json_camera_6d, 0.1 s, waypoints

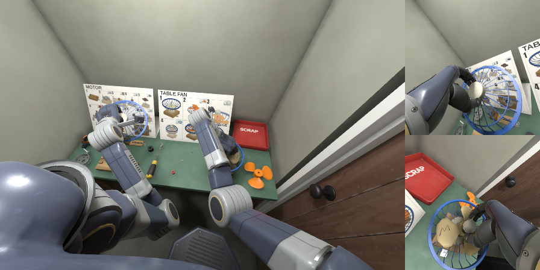R 106 75 696, 1 62 78, 98 16 -13, 39, tips 15 19 124, 24 74 126, 7 74 126, -10 40 66, -21 39 59. L -359 -73 635, -20 13 97, 42 91 -3, 38, tips 16 -20 124, 24 -73 125, 7 -72 126, -10 -43 56, -22 -42 51. Base. Camera 740, 0 -63 -78
{"right": {"position": [0.106, 0.075, 0.696], "rotation": [0.209, -0.765, 0.609, 0.978, 0.161, -0.134], "gripper": 0.039, "thumb": [0.015, 0.019, 0.124], "index": [0.024, 0.074, 0.126], "middle": [0.007, 0.074, 0.126], "ring": [-0.010, 0.040, 0.066], "little": [-0.021, 0.039, 0.059]}, "left": {"position": [-0.359, -0.073, 0.635], "rotation": [0.882, -0.405, 0.241, 0.424, 0.905, -0.033], "gripper": 0.038, "thumb": [0.016, -0.020, 0.124], "index": [0.024, -0.073, 0.125], "middle": [0.007, -0.072, 0.126], "ring": [-0.010, -0.043, 0.056], "little": [-0.022, -0.042, 0.051]}, "base": [0.000, 0.000, 0.000]}

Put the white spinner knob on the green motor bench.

{"right": {"position": [0.106, 0.075, 0.697], "rotation": [0.197, -0.766, 0.612, 0.980, 0.152, -0.126], "gripper": 0.030, "thumb": [0.015, 0.023, 0.125], "index": [0.024, 0.067, 0.126], "middle": [0.007, 0.068, 0.126], "ring": [-0.010, 0.040, 0.066], "little": [-0.021, 0.039, 0.058]}, "left": {"position": [-0.359, -0.074, 0.635], "rotation": [0.883, -0.403, 0.241, 0.425, 0.904, -0.044], "gripper": 0.022, "thumb": [0.021, -0.063, 0.107], "index": [0.021, -0.051, 0.119], "middle": [0.006, -0.051, 0.118], "ring": [-0.010, -0.043, 0.056], "little": [-0.021, -0.042, 0.051]}, "base": [0.000, 0.000, 0.000]}
